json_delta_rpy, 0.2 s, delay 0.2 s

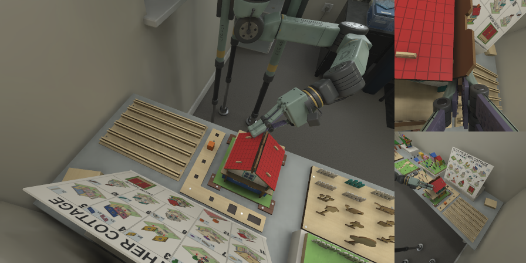R 658 171 161, 62 -60 -51, 0 -65 76, 3. Base. Camera 1004 153 621, -50 -24 -83, -43 90 -1

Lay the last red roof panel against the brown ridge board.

{"arm": {"grip": 0.15}}
